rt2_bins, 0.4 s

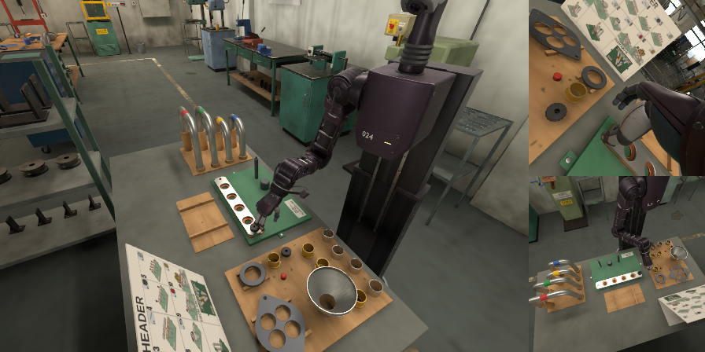R 392 -160 103, 0 -1 -100, 100 -3 0, 48, tips 12 9 104, 20 69 105, 5 70 105, -8 34 55, -18 33 50. Base. Camera 785 266 741, -53 -60 -60, -76 65 1

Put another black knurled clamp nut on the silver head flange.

0 123 151 120 128 128 186 104 128 128 128 128 128 128 128 128 128 128 128 128 128 128 128 128 128 128
